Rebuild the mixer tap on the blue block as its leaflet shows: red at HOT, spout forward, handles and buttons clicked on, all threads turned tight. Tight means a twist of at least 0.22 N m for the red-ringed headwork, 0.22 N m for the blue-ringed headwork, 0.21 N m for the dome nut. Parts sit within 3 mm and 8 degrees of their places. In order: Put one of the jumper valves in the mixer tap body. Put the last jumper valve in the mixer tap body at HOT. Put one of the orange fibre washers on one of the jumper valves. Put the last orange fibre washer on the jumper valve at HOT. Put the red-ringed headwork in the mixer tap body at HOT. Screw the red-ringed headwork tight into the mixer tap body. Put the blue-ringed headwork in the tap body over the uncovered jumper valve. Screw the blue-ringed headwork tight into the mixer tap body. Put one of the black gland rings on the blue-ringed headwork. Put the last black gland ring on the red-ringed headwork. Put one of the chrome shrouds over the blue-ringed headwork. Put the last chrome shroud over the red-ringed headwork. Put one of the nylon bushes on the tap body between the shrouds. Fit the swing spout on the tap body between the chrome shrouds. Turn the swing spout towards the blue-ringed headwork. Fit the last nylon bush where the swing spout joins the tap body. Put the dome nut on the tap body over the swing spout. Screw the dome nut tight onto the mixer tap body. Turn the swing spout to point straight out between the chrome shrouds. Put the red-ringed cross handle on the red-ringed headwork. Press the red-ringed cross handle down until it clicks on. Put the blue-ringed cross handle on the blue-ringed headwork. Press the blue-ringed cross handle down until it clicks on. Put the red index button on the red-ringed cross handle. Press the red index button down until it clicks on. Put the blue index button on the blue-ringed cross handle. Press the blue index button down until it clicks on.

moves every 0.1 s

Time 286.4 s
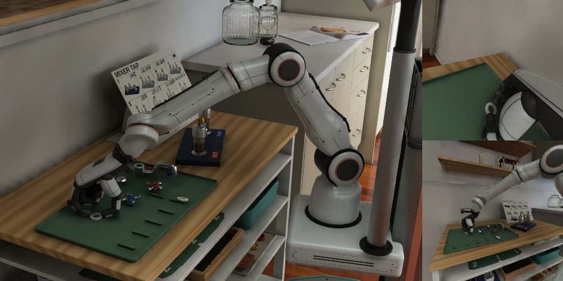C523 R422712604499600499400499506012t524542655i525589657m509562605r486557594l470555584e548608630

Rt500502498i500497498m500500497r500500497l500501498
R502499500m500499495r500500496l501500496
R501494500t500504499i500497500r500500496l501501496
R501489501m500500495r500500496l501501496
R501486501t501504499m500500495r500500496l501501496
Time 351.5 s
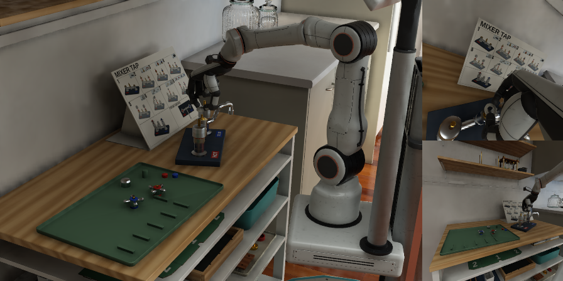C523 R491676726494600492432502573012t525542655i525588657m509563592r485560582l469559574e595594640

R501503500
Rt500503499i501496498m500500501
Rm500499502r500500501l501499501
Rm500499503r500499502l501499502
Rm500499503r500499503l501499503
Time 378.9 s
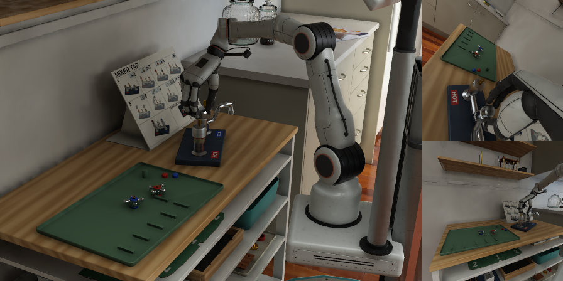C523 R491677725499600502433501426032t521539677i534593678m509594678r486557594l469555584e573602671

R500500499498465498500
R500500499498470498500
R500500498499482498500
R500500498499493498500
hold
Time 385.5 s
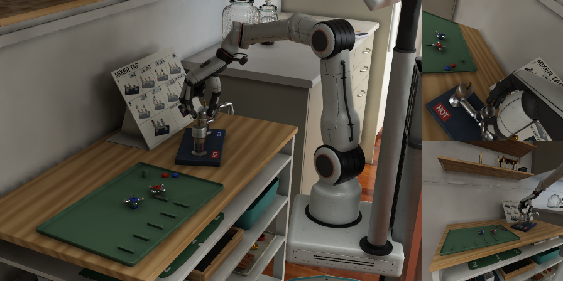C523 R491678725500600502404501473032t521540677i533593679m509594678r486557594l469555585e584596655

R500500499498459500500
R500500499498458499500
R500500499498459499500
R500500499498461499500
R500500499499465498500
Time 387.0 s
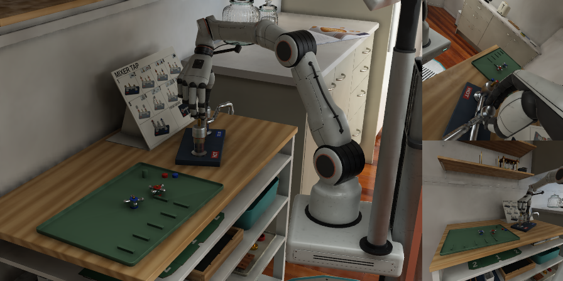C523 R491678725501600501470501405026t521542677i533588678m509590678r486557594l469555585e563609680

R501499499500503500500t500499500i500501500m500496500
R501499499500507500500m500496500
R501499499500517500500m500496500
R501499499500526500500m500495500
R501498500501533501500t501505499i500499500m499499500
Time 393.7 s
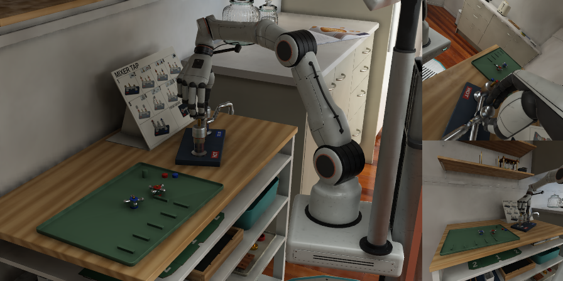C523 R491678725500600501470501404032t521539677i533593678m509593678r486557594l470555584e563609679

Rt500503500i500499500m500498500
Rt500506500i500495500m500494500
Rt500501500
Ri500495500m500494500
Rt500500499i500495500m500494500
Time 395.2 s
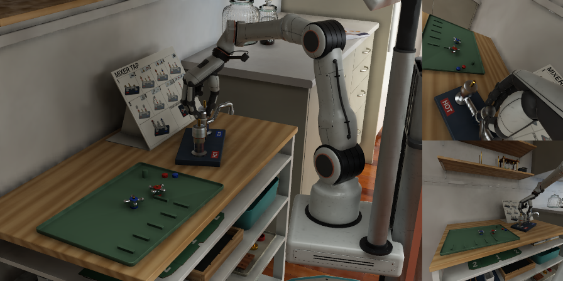C523 R491678725502600499405502469021t520543677i534587678m508584678r486558586l470557577e581597660

R502499499502538501500
R502499499502535501500r499501496l500501497
R502499499502531501500
R502499499502529500500
R502499499502526500500t504516496i498490497r500502499l500501499
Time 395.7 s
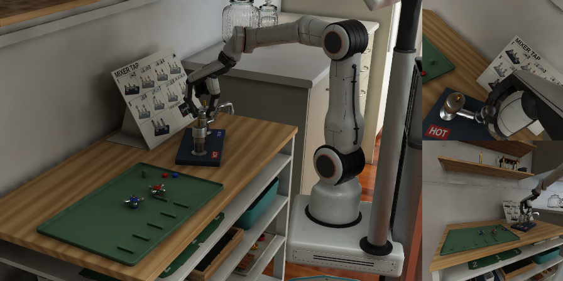C523 R491678726500600499405501533020t520544677i534588678m508584678r486558581l469559573e592594645

R501499499501524500500
R501499499501523500500
R501499499501522500500r500502499
R501499498501521499500
R501499498501521499500
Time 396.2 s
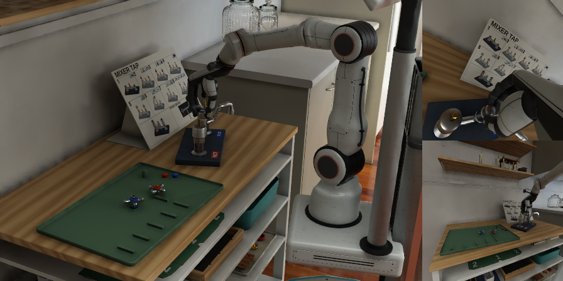C523 R491678725499600499428500569020t521544677i534588678m508583678r486561580l469560572e596594640

R501499499501523499500
R501499499501526499500
R501500499501528499500
R501499499501532499500
R501499499500536499500
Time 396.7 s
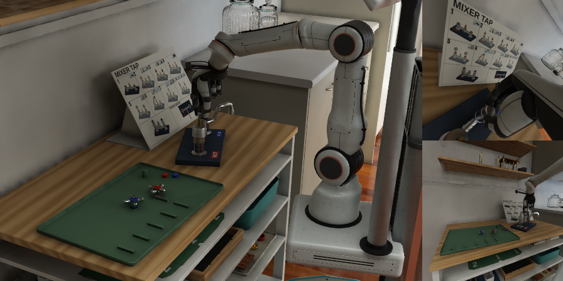C523 R492678725498600500471500596020t521544677i534588678m508583678r486561579l469560572e594594642

R501499499500539499500
R501499499500539498500
R500499499500537498500
R500499499500526499500
R500499499500511499500
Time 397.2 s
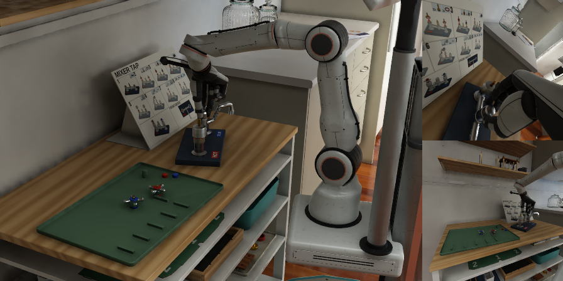C523 R492678725498600501534500594020t521543677i534588678m508583678r486561579l469560572e579596649

hold
hold
R501499500t501510497i499493498m500496498
Rt500502500i500498500m500499500
R501499500500498500500t500499500i500501500m500501500
R501499500500494500500t500499500i500502500m500502500
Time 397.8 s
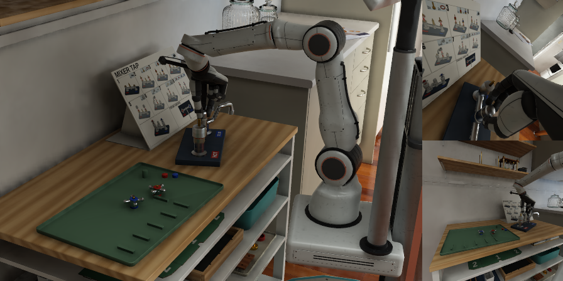C523 R492678725499600501535500594023t521542677i534589679m508584678r486561579l469560572e578596649

R501500500500482500500t500499500i500502500m500502500
R501499500500470500500t500498500i500502500m500503500
R501499500500463500500t500496500i500504500m500508500r500499502l500499502
R500499500500461501500t500496499m500509499r500500505l501496504
R500499500500463501500t500499500i500502500r500499506l500498506
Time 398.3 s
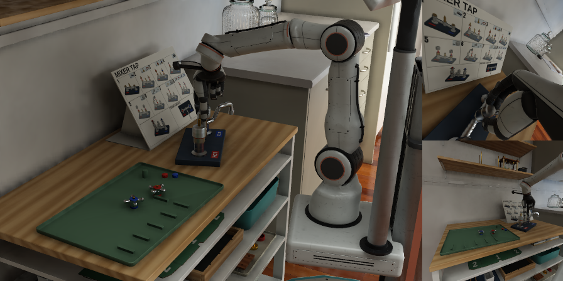C523 R491678725501600500482501598033t521538677i534593679m508592678r486561582l469558574e590594643

R501498500500466502500t500502500m501502500r500495507l501497505
R501498500500469502500r500496506l501499507
R500498501500473502500m500499501r500498506l501499506
R500499501500476501500r500501505l501501504
R500499500500478501500m500499500r500500503l501500502
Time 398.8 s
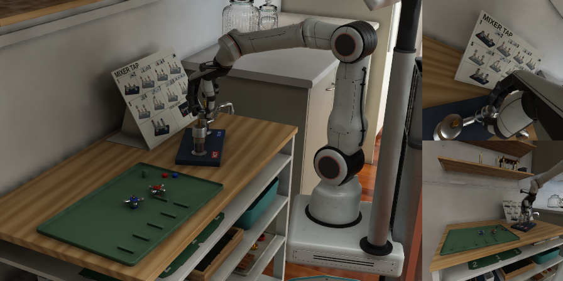C523 R491678725501600500432501574033t521539677i534594679m509594678r486557592l470555583e596594640

R500499500500478501500r500500502
R500499500500478501500
R500500500499478501500
R500500500499477501500
R500499501499475501500
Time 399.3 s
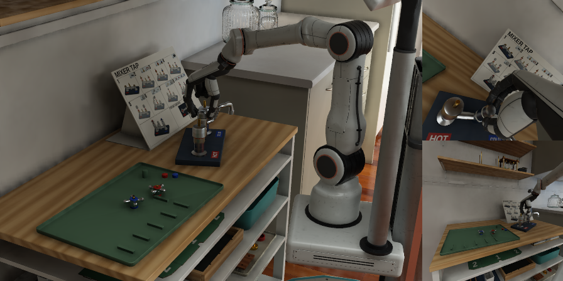C523 R491678725501600501408501539032t521539677i534594679m509593678r486557594l470555584e593594643

R500499500499473501500
R500500500499469501500
R500500500499466501500
R499500500499463500500
R499500499498461500500
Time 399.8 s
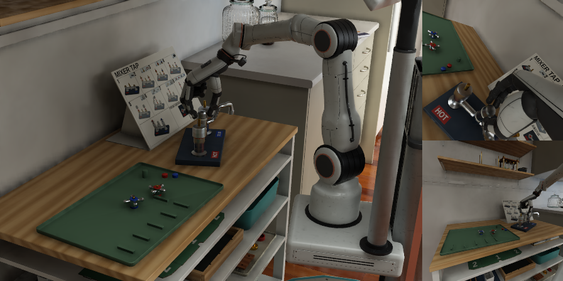C523 R491678725500600502402500480032t521539677i534594679m509593678r486557594l470555584e584596655

R500500499498459499500
R500500499498458499500
R500500499498458499500
R500500499498461499500
R500500499498465499500
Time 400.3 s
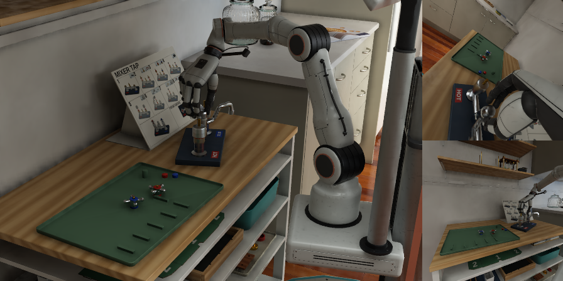C523 R491678725499600501444501417032t521539677i534594679m509593678r486557594l470555584e570604674

R500500499499470498500
R500500499499482498500
R500500498499493498500
hold
hold
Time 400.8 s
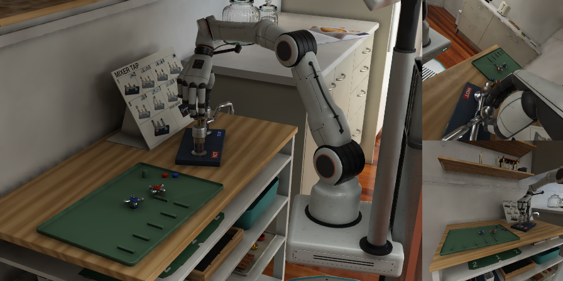C523 R491678725501600501470501404032t521540677i534594679m509593678r486557594l470555584e563609679

Rt500503500i500496500m500498500
Rt500506500i500493500m500495500
Rt500502500i500493500m500495500
R501499499500501500500t500500499i500493500m500495500
R500499499500503500500i500498499m500495500
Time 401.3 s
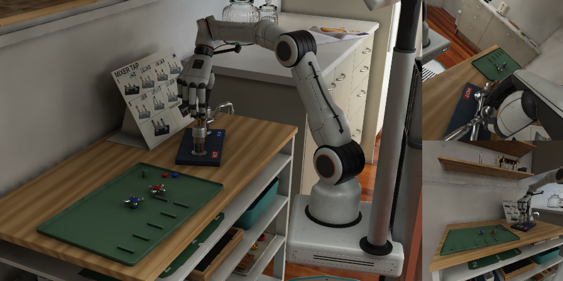C523 R491678725501600500470501405025t521541677i534587679m509588678r486557594l470555584e563609679

R500499500500507500500m500495500
R501499500500516500500t500501500i499499499m500495500
R502499500501526501500m500499500
R502499500501534501500t501507499i499495499m500498498r500500499l500500499
R501498500501537501500t502513497i499493498m499494497r500500496l500500496
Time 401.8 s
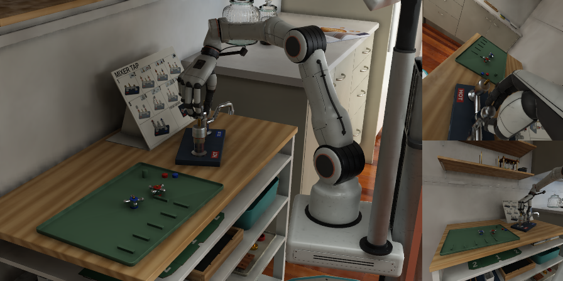C523 R491679725502600500437501422024t520540677i534586678m509585678r486557594l470555584e570604673

R502498501501540501500t502517496i499492498m499492496l501500496
R502498500501542501500r500500496l501501496
R502498500502541501500t502516496i498491498m500491497r500500496l501501496
R502498500502540501500i498491497r500500496
R502498499502537501500r499501496l500501497
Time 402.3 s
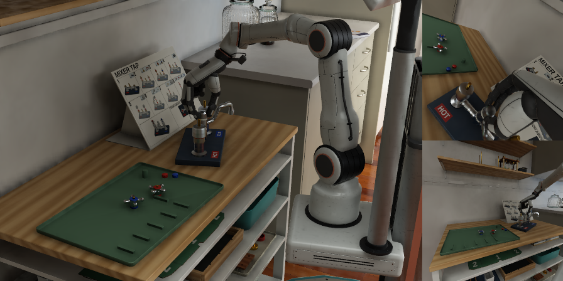C523 R491678725502600498401501487021t521542676i534586678m509584678r486557587l470556578e584596655

R502498499502535501500r499501496l500501497
R502498499502531500500
R502498499502528500500r500501496l500501497
R502498499502526500500
R502498499502524500500
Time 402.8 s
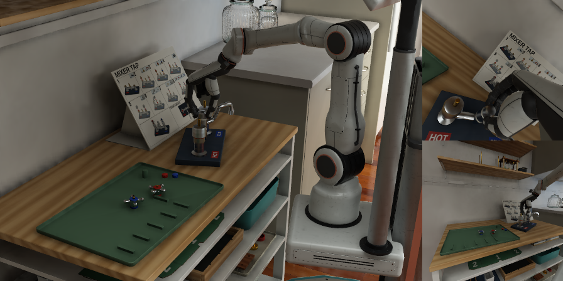C523 R491678726500600499410500543021t521542676i534586678m509584678r486558581l469558573e593594643

R502498499502523500500r500502499l500501499
R502498499501522499500
R501499499501521499500
R501499499501521499500m499491496r499502499
R502498499501523499500
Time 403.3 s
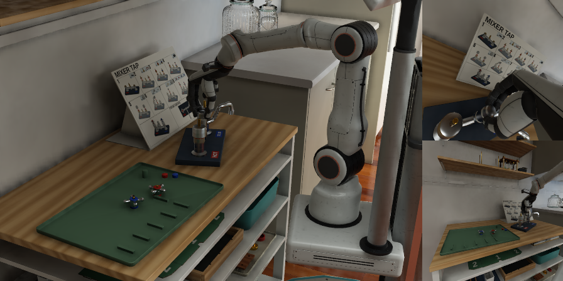C523 R491678725499600500435500576021t521542676i534586678m509584678r486560580l469559573e596594640

R501498499500526499500
R501499499500530499500
R501498499501533499500
R501498499501536499500
R501498499501539499500
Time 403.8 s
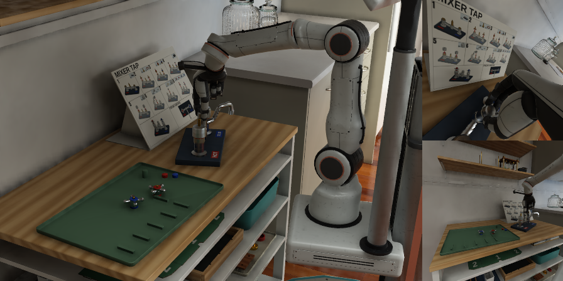C523 R491678725498600500487500599021t521542676i534586678m508584678r485561580l469559572e591594643

R501498499500539498500
R501498499500535498500
R500498499500522499500
hold
hold
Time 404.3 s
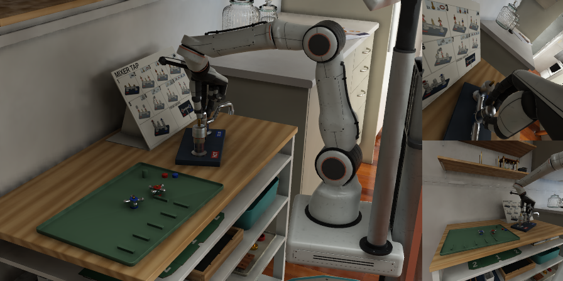C523 R491678725499600501536500593021t521542676i534586678m508583678r485561580l469559572e578596649

Rt501510497i499493498m500494497
R501498500t500504499i500497499m500498499
R501498500500498500500t500499500i500501500m500501500
R501498499500494500500t500499500
R501498500500483500500t500499500i499502500m500502500
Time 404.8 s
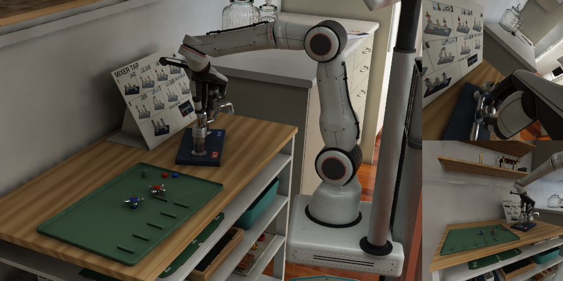C523 R491678725500600501529500596025t521540676i534588679m508585678r485561580l469559572e579596649

R501499500500471500500t500498500i500502500m500502500
R501499500500463500500t500496500i500505500m500505500r500499501l500499501
R501499500500460501500i500505500m500507500r500496504l501497504
R501499500499462501500t500499500r500497509l501497508
R501499500500466501500t500503500i500501500l501500506
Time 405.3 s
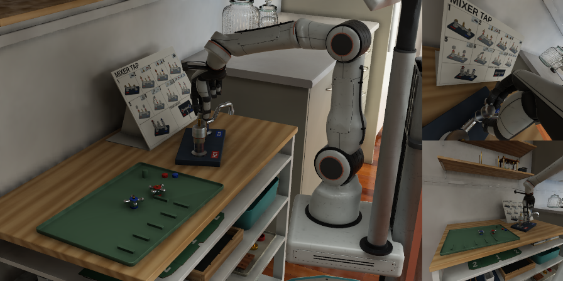C523 R491678725501600499462501593035t521537677i534594679m508593678r486557586l469556578e593594642

R500499500500470502500r500500505l501500503
R500499500500473502500r500500503l501500502
R500499501500476501500r500500503l500500502
R501500500500478501500r500500503l500500502
R501500500499478501500r500500503l500500502
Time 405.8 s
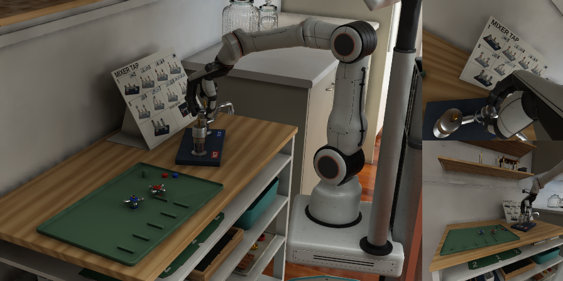C523 R491678725501600500424500565032t521540677i534594678m508593678r486557592l469556582e596594640

R501500500499479501500l501500502
R500500500499478501500l501500502
R500499500499476501500l501499501
R500499500499474501500
R499500500499472501500
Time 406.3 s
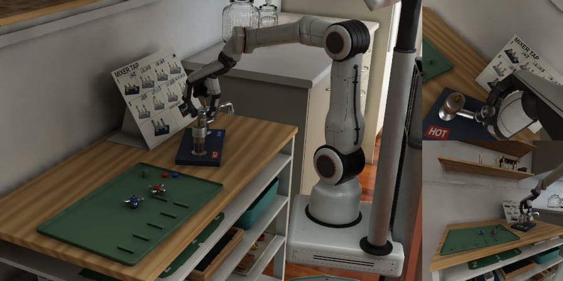C523 R491678725501600501403501524032t521540677i534594678m508593678r486557593l470555584e592594644

R499500500499470501500
R500500499499467500500
R500500499499463500500
R500501499498461500500
R500501499498459500500
